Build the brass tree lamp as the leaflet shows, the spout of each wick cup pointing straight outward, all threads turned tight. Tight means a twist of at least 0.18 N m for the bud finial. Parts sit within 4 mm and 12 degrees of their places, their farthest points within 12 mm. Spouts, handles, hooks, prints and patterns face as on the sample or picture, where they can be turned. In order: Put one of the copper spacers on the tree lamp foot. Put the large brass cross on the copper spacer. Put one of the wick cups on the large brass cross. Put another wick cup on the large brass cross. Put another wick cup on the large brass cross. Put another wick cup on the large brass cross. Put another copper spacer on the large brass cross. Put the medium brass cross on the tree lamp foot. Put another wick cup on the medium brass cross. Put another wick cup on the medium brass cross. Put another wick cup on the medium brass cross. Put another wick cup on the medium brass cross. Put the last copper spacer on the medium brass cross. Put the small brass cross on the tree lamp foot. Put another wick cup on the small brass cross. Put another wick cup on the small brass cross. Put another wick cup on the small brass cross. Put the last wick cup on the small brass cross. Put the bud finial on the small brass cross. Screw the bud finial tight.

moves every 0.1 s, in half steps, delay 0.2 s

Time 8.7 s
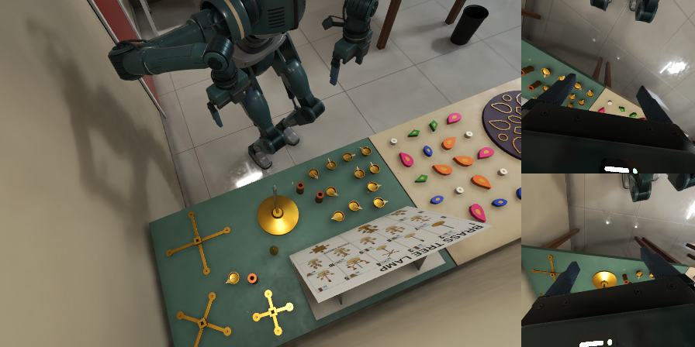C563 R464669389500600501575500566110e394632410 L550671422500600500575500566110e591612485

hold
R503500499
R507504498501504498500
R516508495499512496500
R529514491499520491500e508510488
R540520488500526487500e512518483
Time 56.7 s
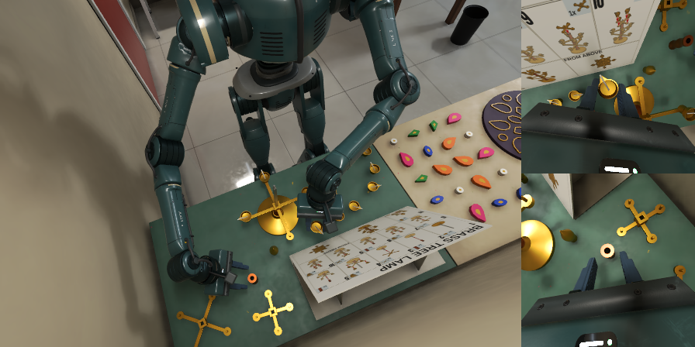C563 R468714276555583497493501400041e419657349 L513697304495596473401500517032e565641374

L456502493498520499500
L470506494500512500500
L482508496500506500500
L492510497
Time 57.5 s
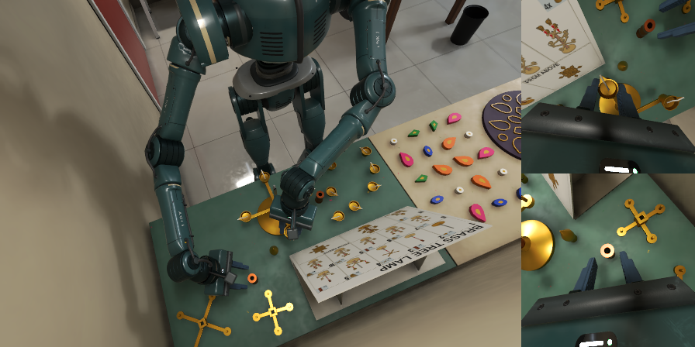C563 R468714276555583497493501400041e419657349 L499699302490596474406500535032e555640373

hold
hold
R508512501 L501506498
R515524499 L501514498502500501500
R520530498 L498520499
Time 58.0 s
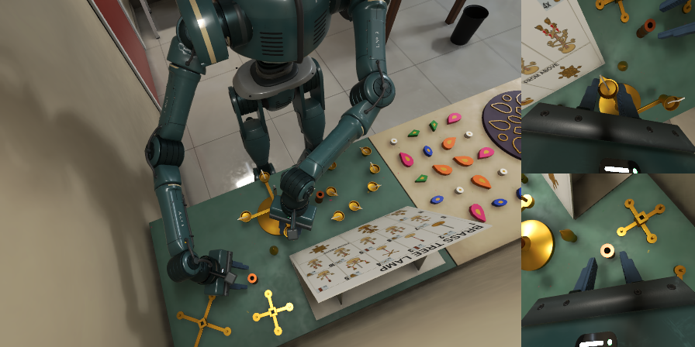C563 R468715276555583497493501400041e420657349 L499699302490596474406500535032e555640373

R518528498 L500518500
R519526500 L500518500
R517524499 L500516500
R513518500 L498512499
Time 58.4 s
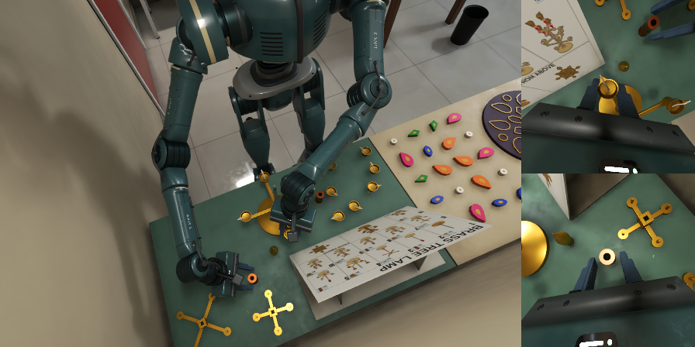C563 R472721275555583497493501400041e424659348 L499703302490596475406499535032e553641373

R507514498 L500508500
hold
R502502501
L500500500
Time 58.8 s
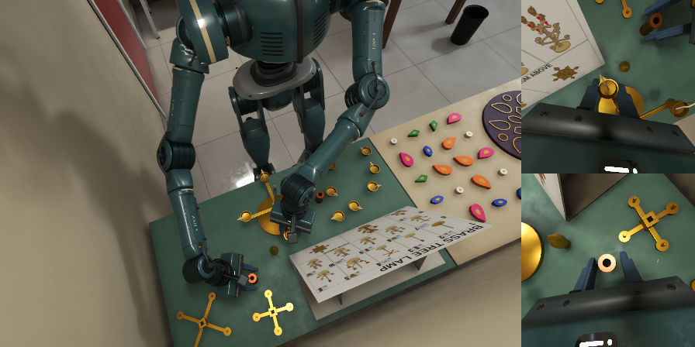C563 R474724275555583497493501400041e427659347 L499705302490596475406499535032e552642374

R500500500500500500460
hold
hold
hold
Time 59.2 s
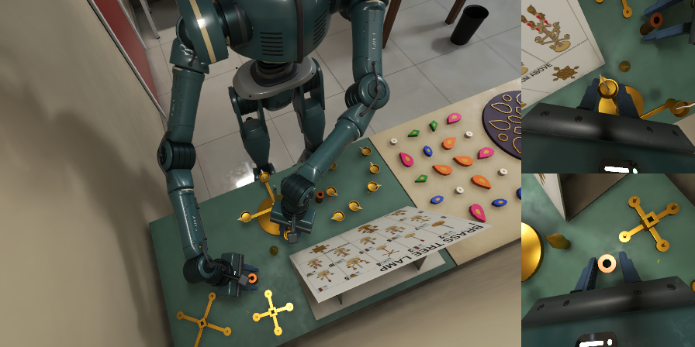C563 R474724275555583497493501400030e427659347 L499705302490596475406499535032e552642374

hold
hold
hold
hold
L500500500500500500512
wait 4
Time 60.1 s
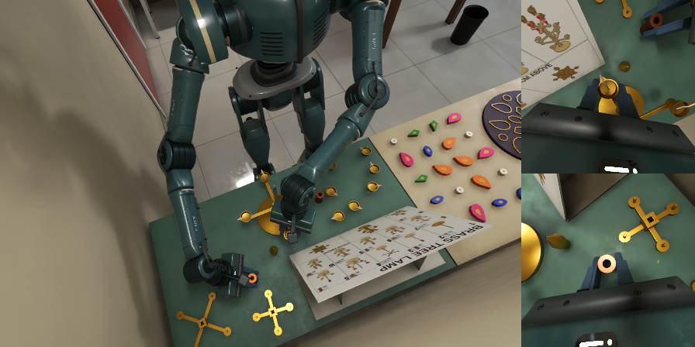C563 R474724275555583497493501400025e427659347 L499705302490596475406499535032e552642373

hold
hold
hold
R501488503
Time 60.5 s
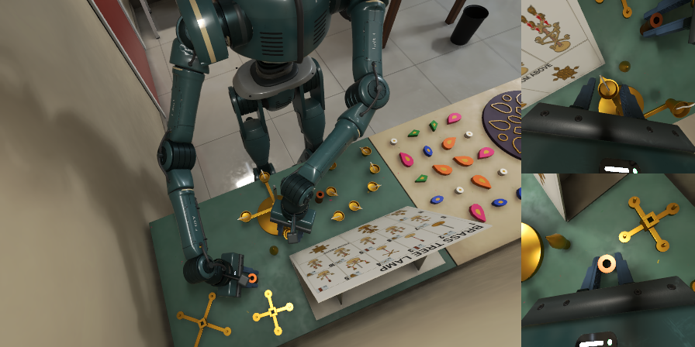C563 R474724275555583497493501400025e427659347 L499705302490596475406499535044e552642374

R502466507500498500500
R507442522500494500500e465500516 L501488503
R514422541500488500500e455498521 L506466508500502500500
R521410558500482500500 L515456511497508501500
R524406565500480500500 L532464511495516503500
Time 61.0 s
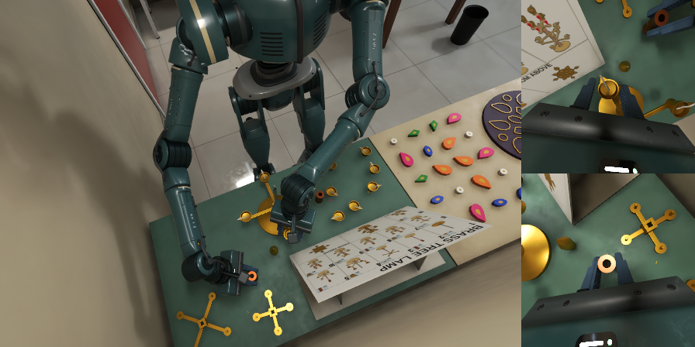C563 R475715278555584499496501400025e420659350 L499703302490596475406499535044e554641373

R526410568500478500500 L549484510495524503506
R526410568501478498500 L560500510494532504500
R526410568501478498500 L560512516492536506500
R526410568503478499500 L557516526492538506500
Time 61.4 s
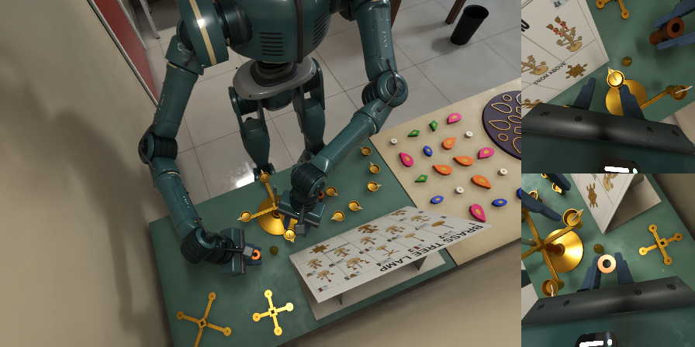C563 R480697291554584506511500401025e411656353 L507697305485595473412500547049e569642375

R526408568503478499500 L554516535492538506500
R525410570500478500500e497486490 L550516540494538506500
R527412568500480500500 L548516546494538506500
R527420568501480498500 L544518551496538507500
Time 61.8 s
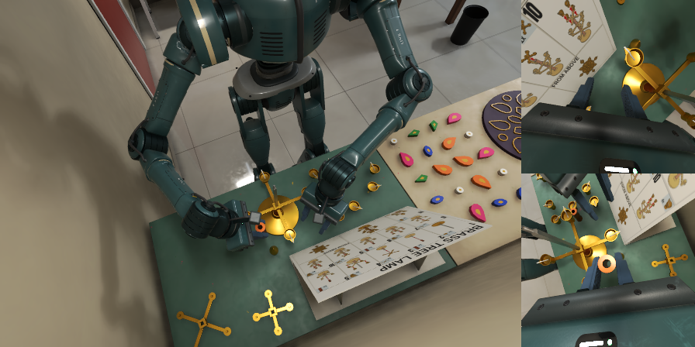C563 R485678306553584514525501403025e408652352 L518701310474593473428500569050e586646382

R522432560501482498500 L543518553496538507500
R516452548503486499500 L540518556495538509500
R515464537502490501500 L540518558495538509500
R515472537500492500500 L541518558497538509500
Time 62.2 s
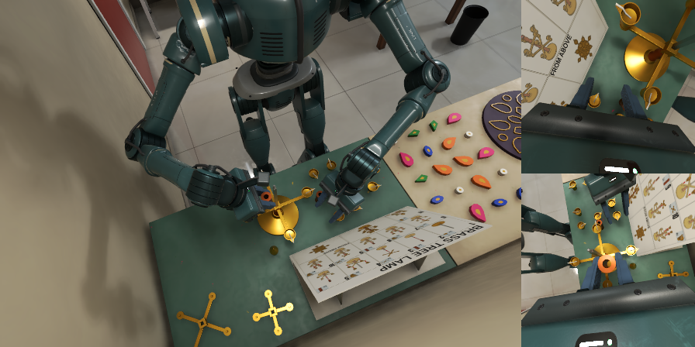C563 R489663319551584521538500407025e409649349 L528704320462590478449500586050e599649391

R514478532500492500500 L541516558497540508500
R511488525501494498500 L541516560499540508500
R509496516501496498500 L538518557499536508500
R506502508500498500500 L533520551499532508500
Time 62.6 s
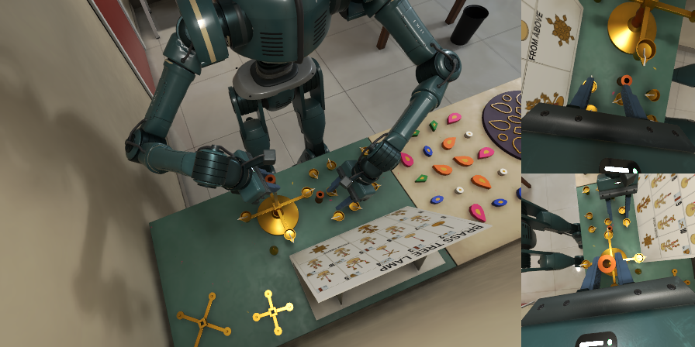C563 R492658326549584524543501410025e411649348 L536707333452587487475500597050e608650401

R503504503 L522524541500526506500
R500504500 L509526524499516504500
R500504500 L498526512499508502500
L494520504
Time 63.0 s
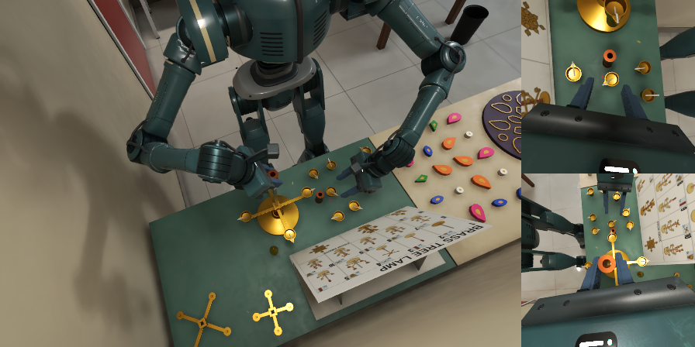C563 R493658327549584525544501410025e411649348 L542712342446584498495500600050e611652407

L493512502
L496508501
L498504499
hold
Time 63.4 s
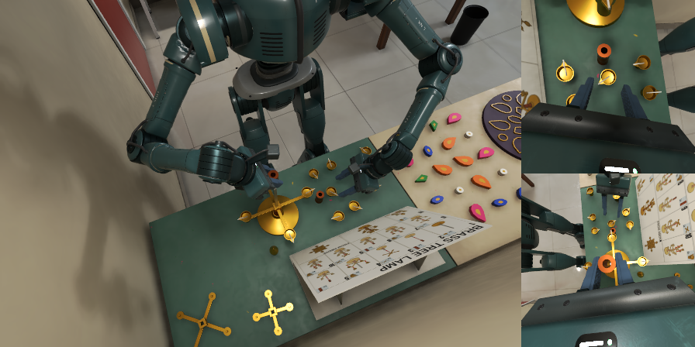C563 R493659327549584525544501410025e411649348 L541715343445584498497500600050e610653407

hold
R500506500
R500512500
R500518500
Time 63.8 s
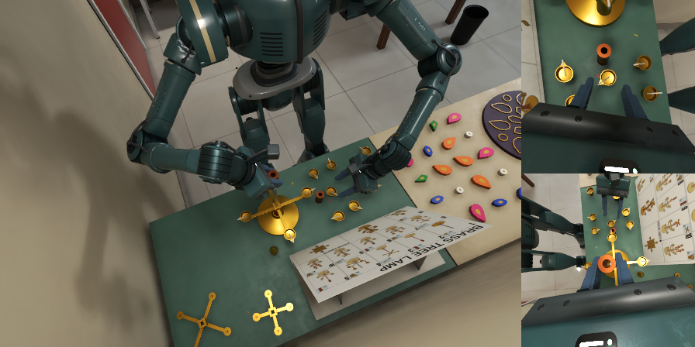C563 R493659327549584525544501410025e411650348 L541716343445584498497500600050e610653407

R498520499
R498520499
R500520500
R500520500
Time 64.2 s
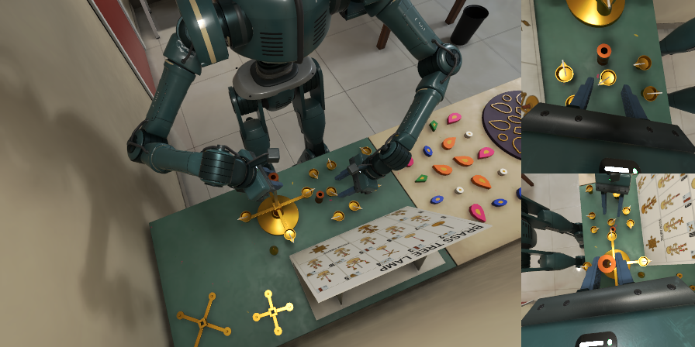C563 R493663327549584525544501410025e410651350 L541716343445584498497500600050e610653407

R500522500
R500534500
R500546500
R500562500
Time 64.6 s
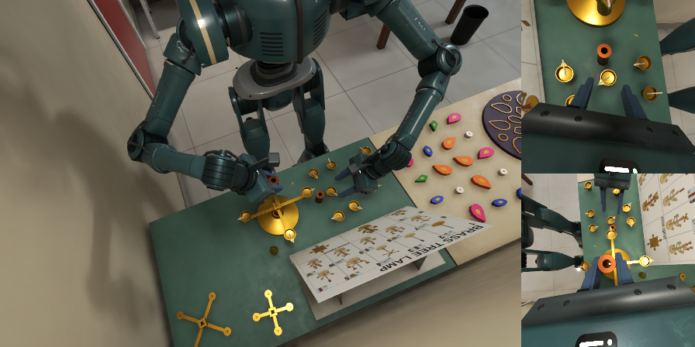C563 R493669327549584525544501410025e409653352 L541716343445584498497500600050e610653407

R500572500
R500580500
R500580500
R500572500e503526522
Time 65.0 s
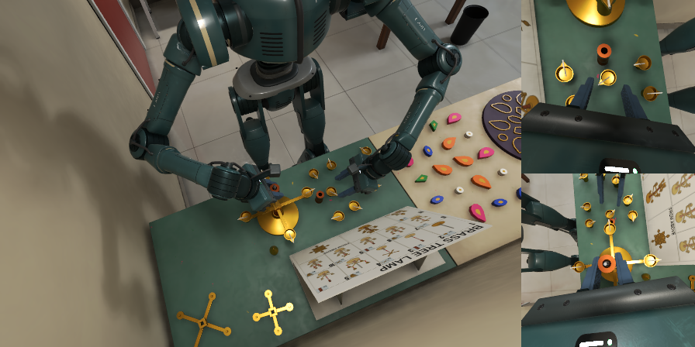C563 R493683327549584525544501410025e408657356 L541716343445584498497500600050e610653407

R500562500
R500544500
R500530500
R500520500
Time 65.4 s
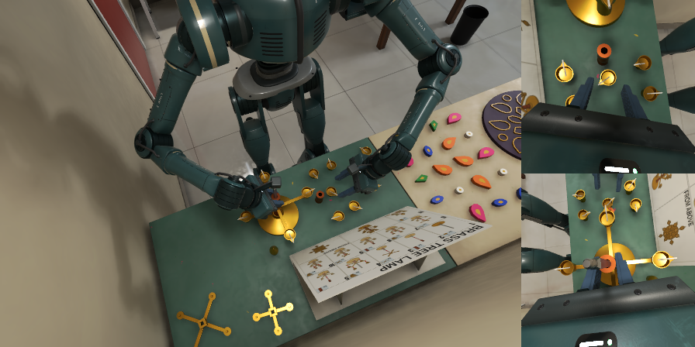C563 R494696327549584525544501410025e408661360 L541716343445584498497500600050e610653407

R500512500
hold
R500502500
hold
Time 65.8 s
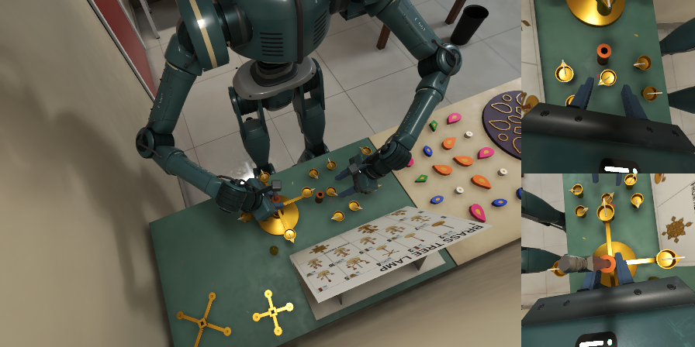C563 R494699327549583525544501410025e409662360 L541716343445584498497500600050e610653407

hold
R500502500500500500512
hold
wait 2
R494488498
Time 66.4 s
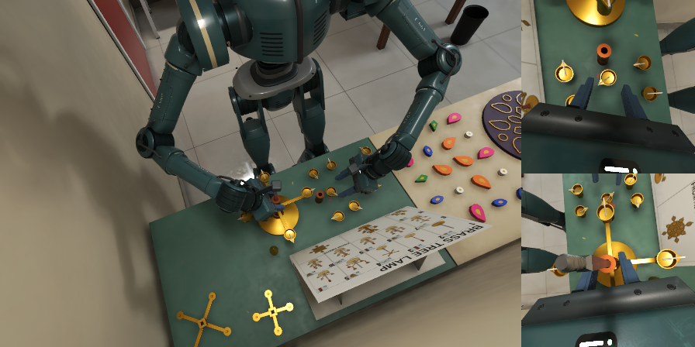C563 R494699327549583525544501410037e409662360 L541716343445584498497500600050e610653407

R484466492
R471454480500504500500
R461456466500512500500
R453474452501524498500
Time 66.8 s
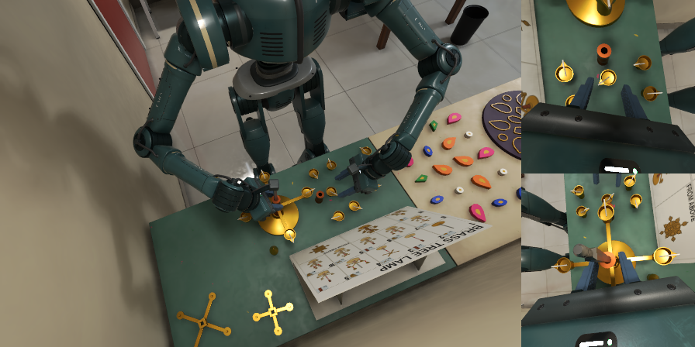C563 R491694326549584524543501410037e406659360 L541716343445584498497500600050e610653407

R450496443501534498500
R449514438501538498500
R451520433501540498500
R451522433501540498500
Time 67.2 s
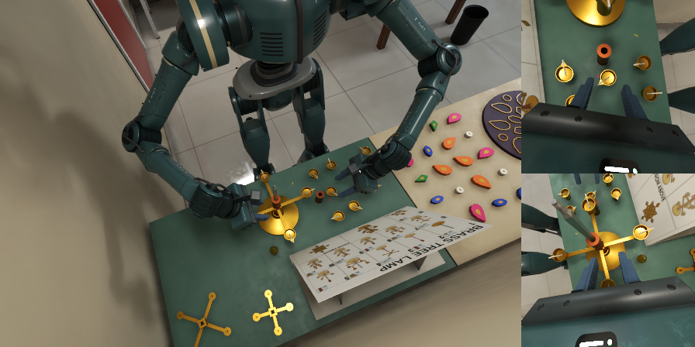C563 R481692315554583514523501403037e400655362 L541716343445584498497500600050e610653407

R450522435501540498500e490502516
R450522435498540499500
R450522435498540499500
R448520434498542499500
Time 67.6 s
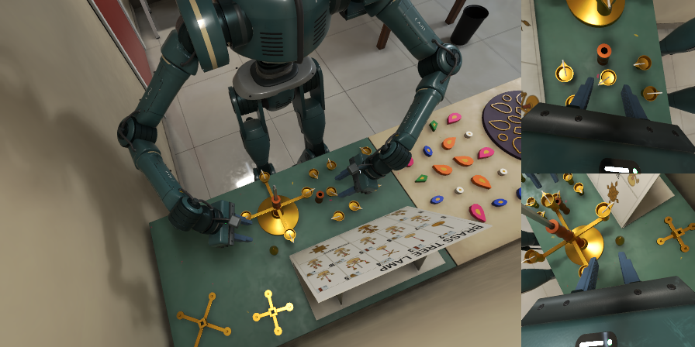C563 R470696301557582498495501400037e398655365 L541716343445584498497500600050e610653407

R447520433501542498500
R446522435501540498500
R448520434499540497500
R448520434498540499500
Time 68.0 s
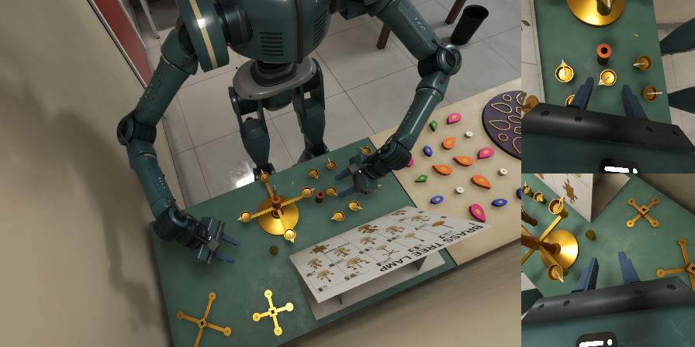C563 R459701287555582482466502406037e398655365 L541716343445584498497500600050e610653407

R448520434498540499500
R446520435498540499500
R446520435498542499500
R444520435498542499500
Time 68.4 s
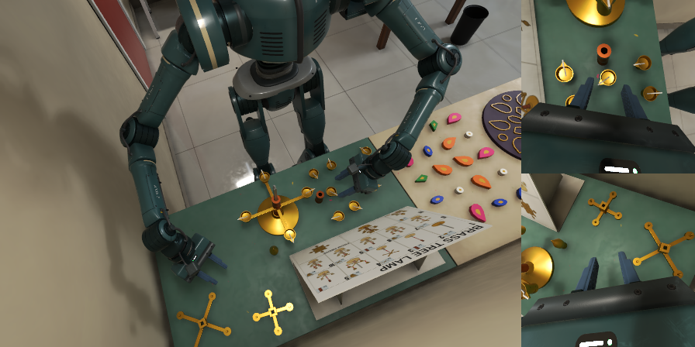C563 R448705273548581466441502420037e400656364 L541716343445584498497500600050e610653407

R445522437498540499500
R447522438498538499500
R452524442498536499500
R464524450498528499500
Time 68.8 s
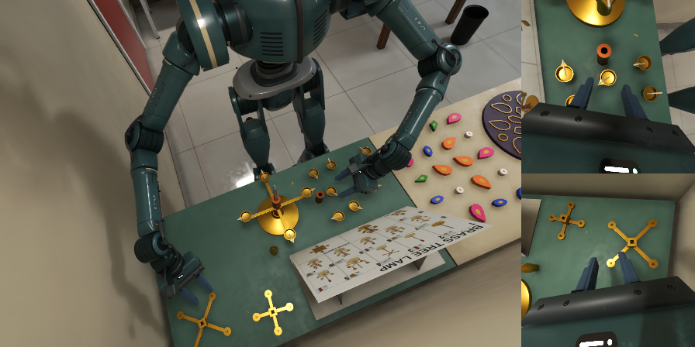C563 R437709260537580453420502440037e405657360 L541716343445584498497500600050e610653407

R481528464497518501500
R493524477499510502500
R501520485
R503512492
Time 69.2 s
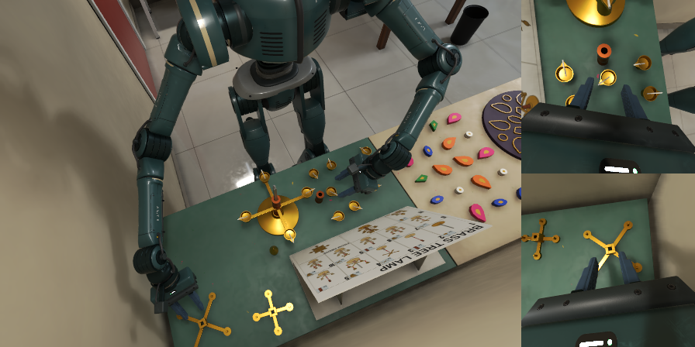C563 R432715252530580448412501452037e411657355 L541716343445584498497500600050e610653407

R503508497
R501504498
hold
hold
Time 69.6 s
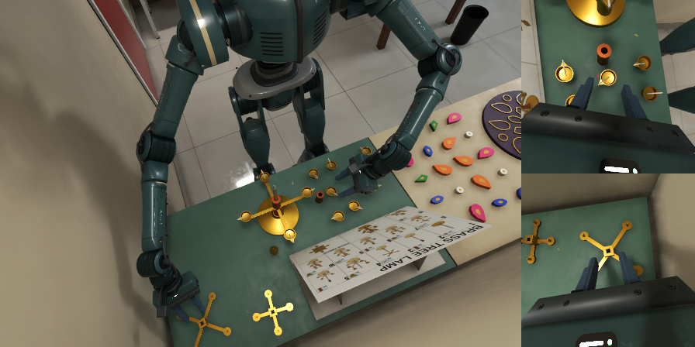C563 R432717251529580447412501453037e413658353 L541716343445584498497500600050e610653407

hold
R506514489
R511530480
R515538475
R512534477
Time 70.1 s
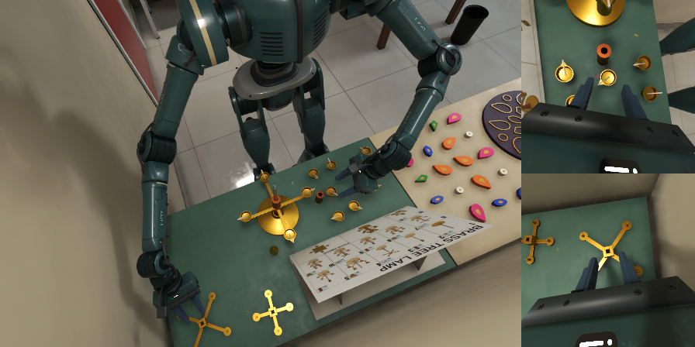C563 R433719249529580448412501453037e417657350 L541716343445584498497500600050e610653407

R510526482
R508518488
R504510493
hold
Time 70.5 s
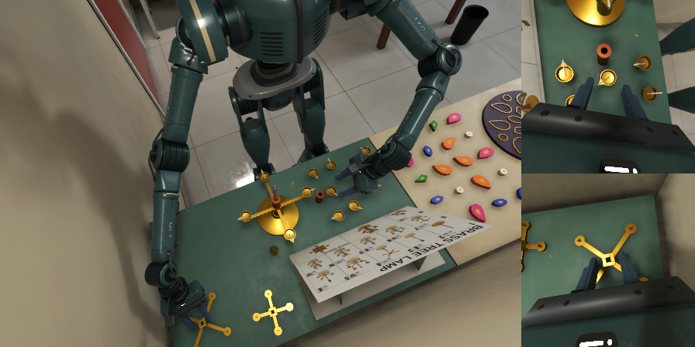C563 R435725245529580448412501453037e427655344 L541716343445584498497500600050e610653407

hold
R498500499500500500463
hold
R500500500
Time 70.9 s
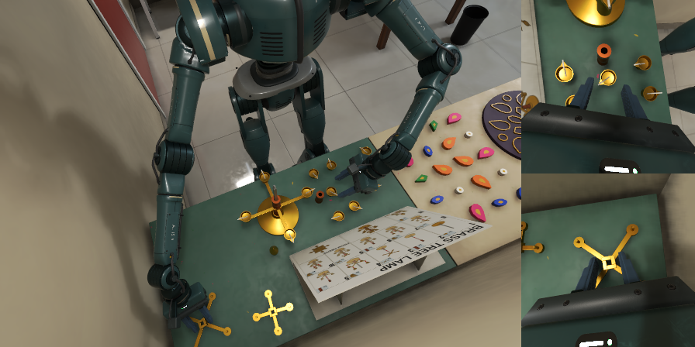C563 R436726245529580447412501453037e428654343 L541716343445584498497500600050e610653407

hold
hold
hold
R499496502
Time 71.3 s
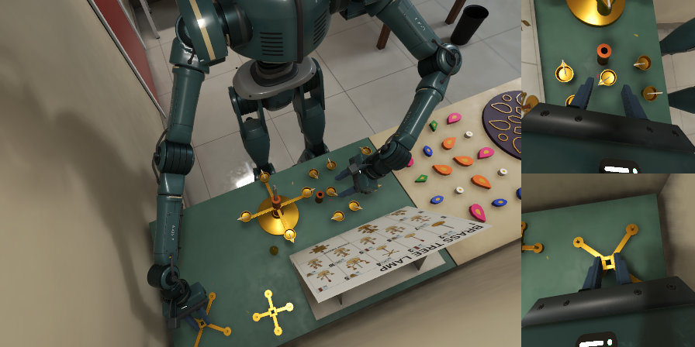C563 R436726245529580447412501453022e428654343 L541716343445584498497500600050e610653407

R503476505500498500500
R509450511498492499500
R525432532498482499500e436522546
R539426553500472500500
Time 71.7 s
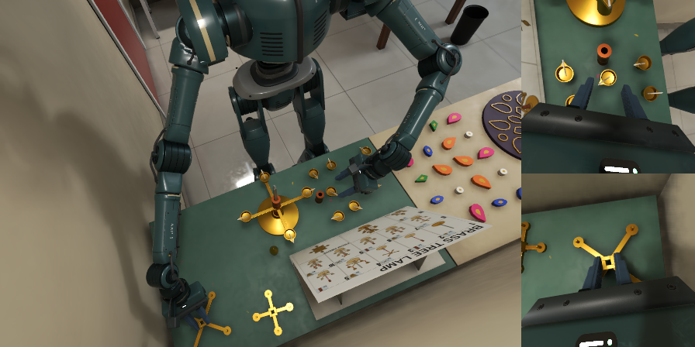C563 R436721246530580448413501451022e422656346 L541716343445584498497500600050e610653407

R550422565500464500500
R556418572501460498500
R557418576501458498500
R557418576501458498500
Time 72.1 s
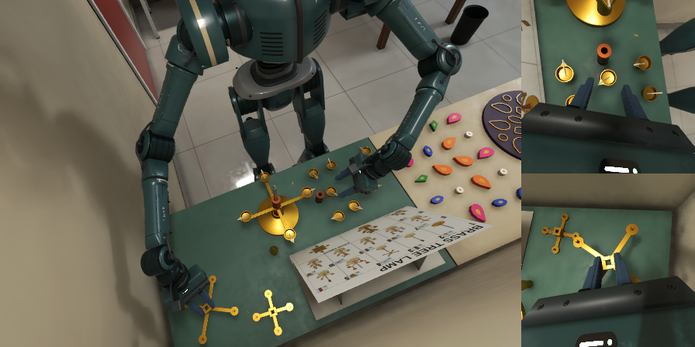C563 R446706258541580456426501432022e409657356 L541716343445584498497500600050e610653407

R557418576501458498500
R557418576501458498500
R555418576499458497500
R553418575499458497500
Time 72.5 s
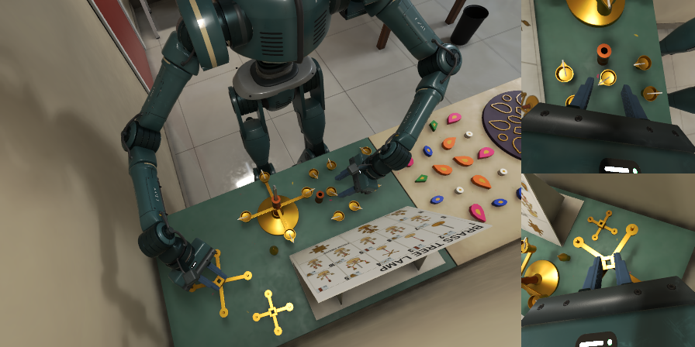C563 R457689274552580470449501414022e401653360 L541716343445584498497500600050e610653407

R553418575500458500500
R553416575500458500500e500486487
R554418577501458498500
R554422577501458498500 L500500500
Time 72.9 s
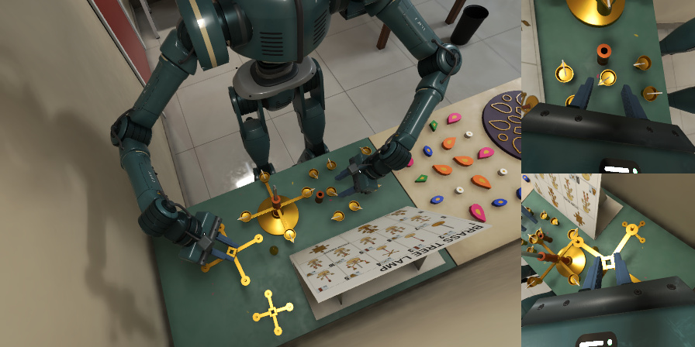C563 R468673290558580487477501403022e398648359 L541716343445584498497500600050e610653407

R555430580501458498500
R558442583501458498500
R561462588499458497500
R562480591499458497500
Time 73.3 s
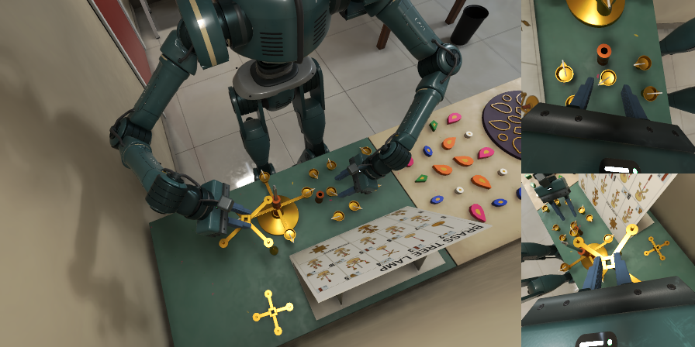C563 R479660307560580504506501400022e400647355 L541716343445584498497500600050e610653407

R553496579501464498500
R544504563501474498500
R529508544501482498500
R518510527500490500500
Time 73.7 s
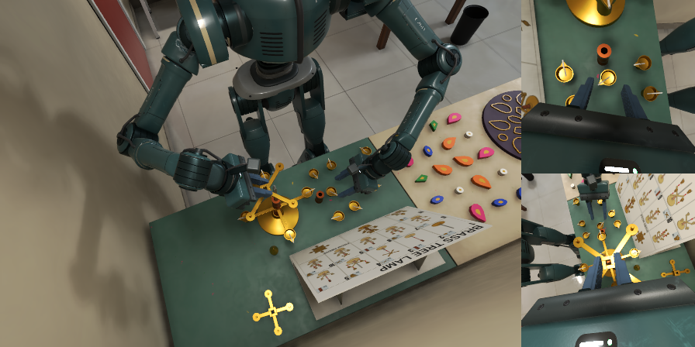C563 R490658323557580519530501405022e405649352 L541716343445584498497500600050e610653407

R511510512502494501500
R505508504
R502506501
hold
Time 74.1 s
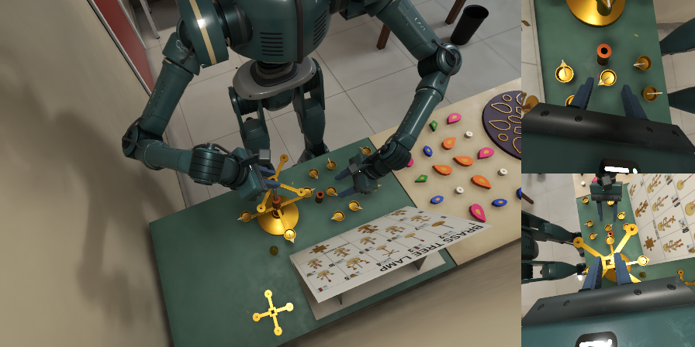C563 R493660327556580523536501407022e407651352 L541716343445584498497500600050e610653407

hold
R500500500
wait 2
R500506500498500499500 L489516501500502500500
R500512500 L479532499
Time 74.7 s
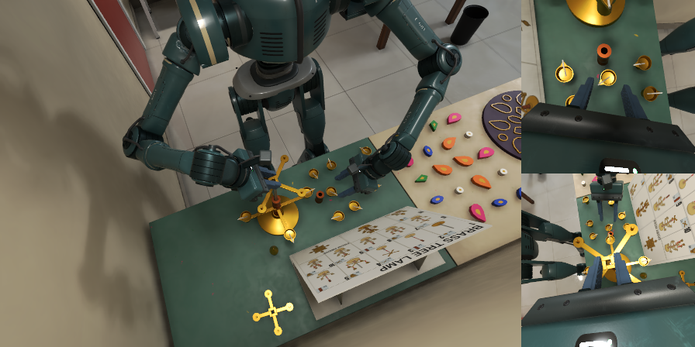C563 R493661327556580523536501407022e407651352 L541716343445584498497500600050e610653407

R500516500 L475538500500502500500
R501516498 L477534499500502500500
R500520500 L481528500
R500520500 L485520499500500500460
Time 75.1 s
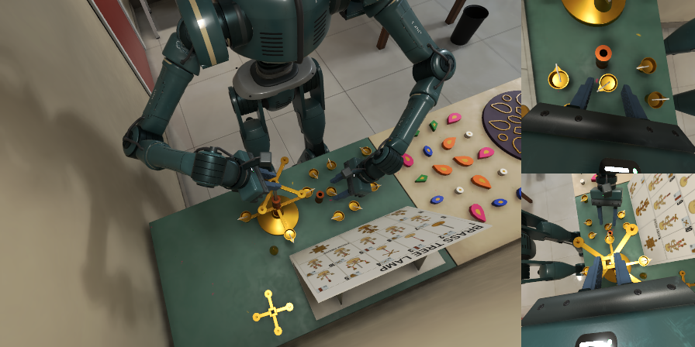C563 R493664327556580522536501407022e406652354 L537723343445584499499500600050e606657405

R500520500 L494510500500500500460
R500522500 L497504501500500500460
R500536500 L500500500500500500460
R500552500 L500500500
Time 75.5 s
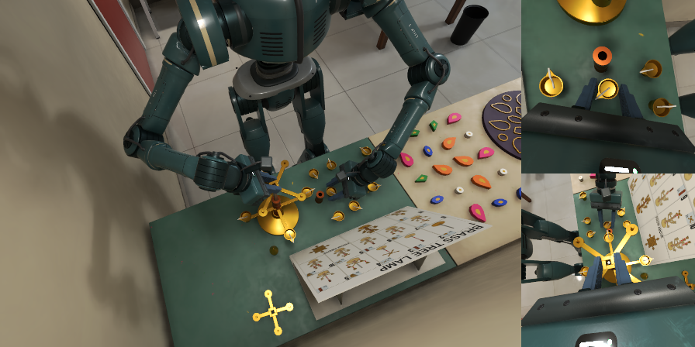C563 R493669327556580522536501407022e405653355 L535725343445584500499500600034e604658404

R500568500e499524523
R500572500e500526525
R500560500
R500540500
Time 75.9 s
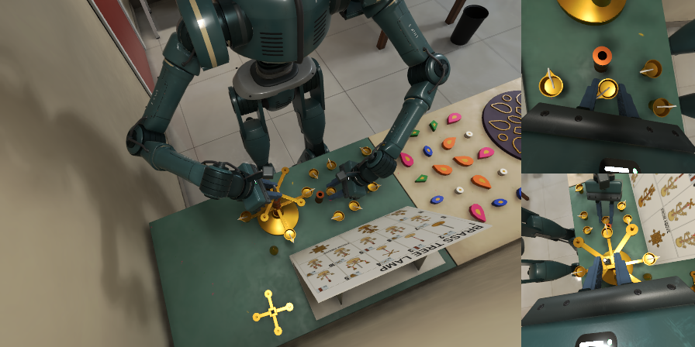C563 R493682327557579522536501407022e405657360 L535725343445584500499500600032e604658404

R500524500
R500514500
R499508502
hold
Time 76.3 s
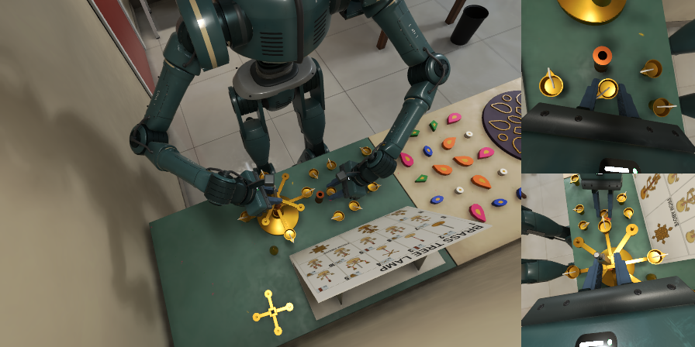C563 R493688327556580522535501406022e405659361 L535725343445584499499500600032e604658404

hold
R500500500
R500500500500500500513 L500496500
L501478496500498500500
L503454486
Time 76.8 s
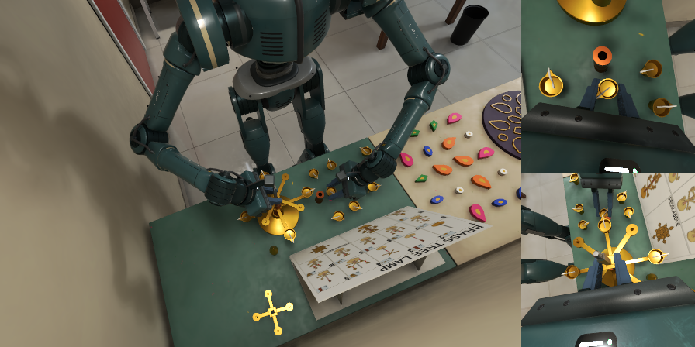C563 R493689327557580522535500406022e405659362 L535725343445584500499500600032e604658404

L503430465500492500500
R498498499 L502416446500488500500
R489482496 L487410439500486500500
R475464492500500500515 L469410441500484500500
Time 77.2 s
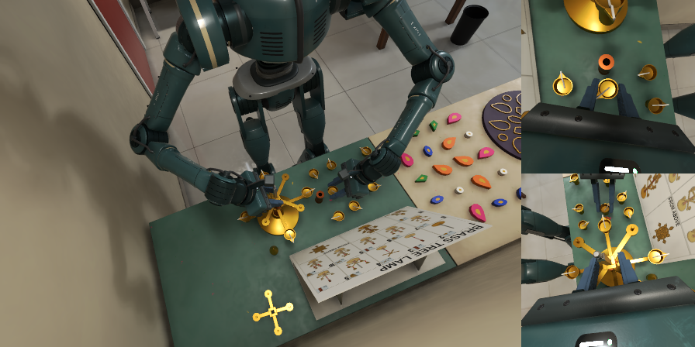C563 R493689327557580522535500406035e405659362 L535715338445584497495500600032e606653401

R453452482 L452414450500484500500
R437452474 L441414457500484500500
R431468472 L434420465500484500500
R436486476 L432426469499484502500
